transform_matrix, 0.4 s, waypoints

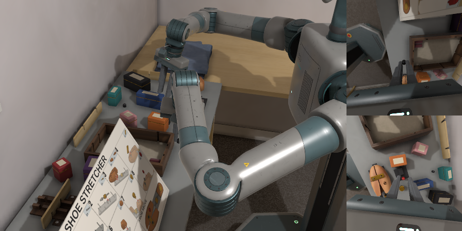R 559 -264 132, 18 -1 -98, 74 -65 14, 28. L 514 26 126, 2 -29 -96, 98 -17 7, 12. Base. Camera 587 1065 905, -4 -83 -55, -100 4 2
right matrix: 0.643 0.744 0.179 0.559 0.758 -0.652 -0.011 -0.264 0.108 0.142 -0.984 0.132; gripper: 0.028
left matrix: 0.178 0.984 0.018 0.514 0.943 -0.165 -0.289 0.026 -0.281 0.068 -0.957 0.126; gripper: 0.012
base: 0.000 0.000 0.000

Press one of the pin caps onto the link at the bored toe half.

right matrix: 0.906 0.334 0.261 0.637 0.353 -0.935 -0.031 -0.311 0.234 0.120 -0.965 0.132; gripper: 0.029
left matrix: 0.371 0.927 0.049 0.498 0.899 -0.345 -0.268 -0.097 -0.232 0.143 -0.962 0.135; gripper: 0.000
base: -0.001 0.000 0.000
